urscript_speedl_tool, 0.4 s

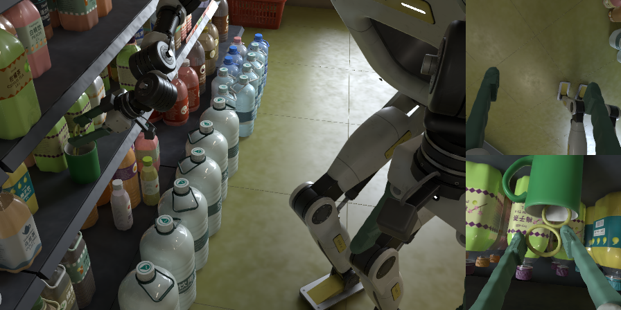R -373 696 1002, -83 54 14, 0 26 -96, 51. L 197 423 333, 0 100 0, -56 0 83, 124. Camera 835, 1 61 79, 100 -1 0

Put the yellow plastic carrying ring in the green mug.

speedl(in_tool([0.013, 0.008, 0.014, -0.02, 0.09, -0.02]), a=5) # right
rq_move(159) # right
speedl(in_tool([0.000, 0.000, 0.000, 0.00, 0.00, 0.00]), a=5) # left
rq_move(0) # left
